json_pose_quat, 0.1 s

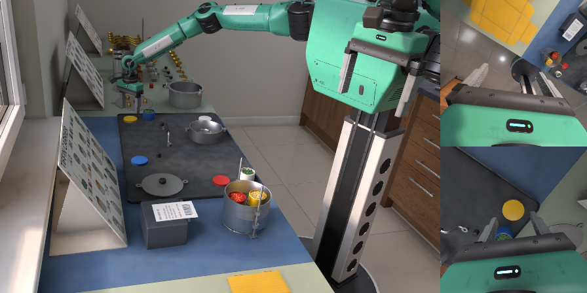R 458 -798 823, 0 1 -100, 35 -94 -1, 72. L 532 329 1287, 0 0 -100, 0 -100 0, 110. Base. Camera 1168 691 1504, -57 -68 -46, -80 60 10
{"right": {"position": [0.458, -0.798, 0.823], "rotation": [0.004, -0.984, -0.180, -0.001], "gripper": 0.072}, "left": {"position": [0.532, 0.329, 1.287], "rotation": [0.002, 1.000, 0.000, 0.000], "gripper": 0.110}, "base": [0.000, 0.000, 0.000]}

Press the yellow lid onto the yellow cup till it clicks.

{"right": {"position": [0.456, -0.799, 0.815], "rotation": [0.001, -0.983, -0.184, -0.002]}, "left": {"position": [0.532, 0.330, 1.287]}}
